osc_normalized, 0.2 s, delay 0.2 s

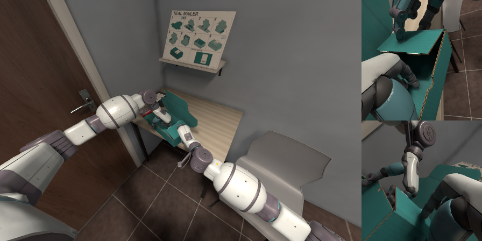R 671 165 862, 68 33 -66, 46 51 73, 26, tips 18 25 153, 22 90 154, 9 54 88. L 692 315 816, -6 23 -97, -26 94 24, 67, tips 22 2 153, 21 -118 154, 9 -54 93. Base. Head 18 44. Camera 198 23 1427, 69 22 -69, 30 -95 0

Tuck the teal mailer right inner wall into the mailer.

[0.005, 0.007, -0.021, -0.070, 0.096, 0.033, 0.62, 0.000, 0.000, 0.000, 0.000, 0.000, 0.000, 0.000, 0.000, 0.000, -0.008, 0.000, -0.003, -0.032, 0.080, 0.068, -0.24, 0.000, 0.000, 0.000, 0.000, 0.000, 0.000, 0.000, 0.000, 0.000, 0.000, 0.000, 0.000, 0.000, 0.000]
